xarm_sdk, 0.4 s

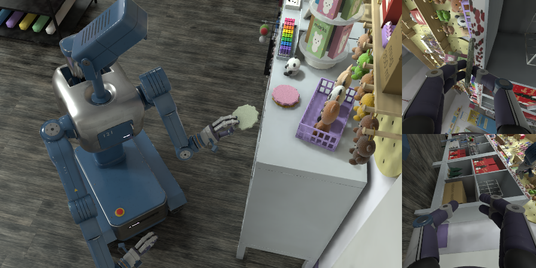R 534 -40 497, -26 97 1, 10 2 100, 38, tips 0 -28 145, 12 27 146, -12 26 146. L 442 408 916, 21 89 39, 11 38 -92, 5, tips 0 11 146, 12 -10 147, -12 -12 146. Camera 1256 -254 2216, -51 32 -80, 51 86 1
right.set_servo_cartesian([534.0, -40.1, 496.9, 89.5, -5.7, -164.8])
right.set_gripper_position(255)
right.move_thumb(0.0, -28.4, 145.2)
right.move_index(11.5, 26.7, 146.2)
right.move_middle(-11.5, 26.3, 146.1)
left.set_servo_cartesian([441.8, 408.2, 915.9, -66.8, -0.9, -13.7])
left.set_gripper_position(33)
left.move_thumb(0.0, 10.8, 145.5)
left.move_index(11.5, -10.3, 147.1)
left.move_middle(-11.5, -12.1, 146.2)

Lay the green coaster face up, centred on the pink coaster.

right.set_servo_cartesian([534.0, -40.1, 496.8, 89.6, -5.7, -164.9])
right.move_thumb(0.0, -28.2, 145.2)
right.move_index(11.5, 26.8, 146.1)
right.move_middle(-11.5, 26.7, 146.0)
left.set_servo_cartesian([440.5, 446.6, 970.3, -77.6, -5.4, -0.2])
left.set_gripper_position(0)
left.move_thumb(0.0, -0.2, 140.8)
left.move_index(11.5, 2.1, 142.0)
left.move_middle(-11.5, -3.1, 142.7)
